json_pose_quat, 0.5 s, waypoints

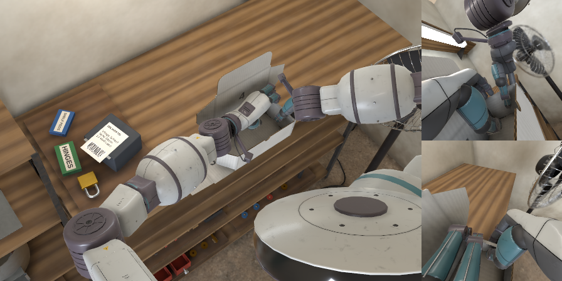R 504 -524 900, 40 22 -89, -6 -96 -27, 4, tips 21 40 151, 28 63 153, 6 65 152. L 543 -480 927, 11 -63 -77, -11 76 -64, 65, tips 21 -16 153, 30 -100 154, 6 -101 154. Base. Camera 26 310 2158, 37 -40 -84, -68 -74 5
{"right": {"position": [0.504, -0.524, 0.900], "rotation": [0.126, -0.971, 0.055, -0.197], "gripper": 0.004, "thumb": [0.021, 0.040, 0.151], "index": [0.028, 0.063, 0.153], "middle": [0.006, 0.065, 0.152]}, "left": {"position": [0.543, -0.480, 0.927], "rotation": [0.033, -0.069, 0.937, -0.340], "gripper": 0.065, "thumb": [0.021, -0.016, 0.153], "index": [0.030, -0.100, 0.154], "middle": [0.006, -0.101, 0.154]}, "base": [0.000, 0.000, 0.000]}

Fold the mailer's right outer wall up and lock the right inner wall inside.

{"right": {"position": [0.504, -0.522, 0.894], "rotation": [0.129, -0.971, 0.055, -0.194], "gripper": 0.000, "thumb": [0.026, 0.071, 0.138], "index": [0.029, 0.043, 0.143], "middle": [0.007, 0.057, 0.149]}, "left": {"position": [0.542, -0.480, 0.912], "rotation": [0.033, -0.070, 0.938, -0.339], "gripper": 0.055, "thumb": [0.022, -0.015, 0.153], "index": [0.029, -0.101, 0.155], "middle": [0.006, -0.099, 0.155]}}
